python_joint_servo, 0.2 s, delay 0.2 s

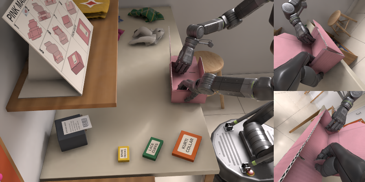R joints 26 28 -38 95 51 -58 -51, 486 -105 819, 35 -6 -93, 22 98 2, 0, tips 15 38 124, 21 52 124, 4 50 124, -12 49 121, -27 50 109. L joints 70 41 -99 85 107 -28 -76, 506 119 830, 37 -6 -93, 6 100 -4, 4, tips 16 -40 121, 22 -58 124, 4 -60 124, -12 -61 121, -28 -62 109. Torso joints 352. Base. Camera 784 1086 1750, -4 -75 -66, -100 7 -2
right.servo_j([0.461, 0.488, -0.664, 1.653, 0.884, -1.005, -0.891])
right.gripper.move(0.000)
right.move_thumb(0.015, 0.038, 0.124)
right.move_index(0.021, 0.052, 0.124)
right.move_middle(0.004, 0.050, 0.124)
right.move_ring(-0.012, 0.049, 0.121)
right.move_little(-0.027, 0.050, 0.109)
left.servo_j([1.220, 0.720, -1.731, 1.476, 1.876, -0.482, -1.331])
left.gripper.move(0.004)
left.move_thumb(0.016, -0.040, 0.121)
left.move_index(0.022, -0.058, 0.124)
left.move_middle(0.004, -0.060, 0.124)
left.move_ring(-0.012, -0.061, 0.121)
left.move_little(-0.028, -0.062, 0.109)
torso.move(0.352)
base.move(0.000, 0.000, 0.000)

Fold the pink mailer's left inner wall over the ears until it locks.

right.servo_j([0.464, 0.491, -0.663, 1.663, 0.884, -1.016, -0.883])
right.move_thumb(0.015, 0.036, 0.124)
right.move_index(0.021, 0.053, 0.124)
right.move_middle(0.004, 0.051, 0.124)
right.move_ring(-0.012, 0.050, 0.121)
right.move_little(-0.027, 0.051, 0.109)
left.servo_j([1.223, 0.769, -1.811, 1.584, 1.640, -0.247, -1.204])
left.gripper.move(0.000)
left.move_thumb(0.016, -0.049, 0.119)
left.move_index(0.021, -0.051, 0.122)
left.move_middle(0.004, -0.054, 0.122)
left.move_ring(-0.012, -0.057, 0.120)
left.move_little(-0.026, -0.061, 0.109)
